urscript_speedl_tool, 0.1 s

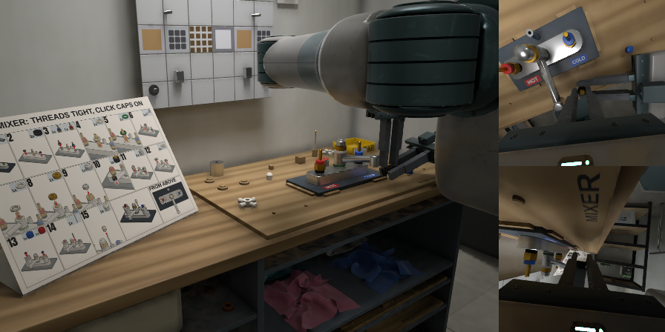R 366 340 1048, -87 34 -36, 39 1 -92, 23. L 362 310 1047, 0 100 0, 94 0 34, 21. Base. Camera 398, 0 29 96, 100 0 0

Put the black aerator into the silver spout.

speedl(in_tool([0.000, 0.000, 0.000, 0.00, 0.00, 0.00]), a=5) # right
rq_move(255) # right
speedl(in_tool([0.000, 0.000, 0.000, 0.00, 0.00, 0.00]), a=5) # left
rq_move(187) # left
set_base([0.000, 0.000, 0.00])
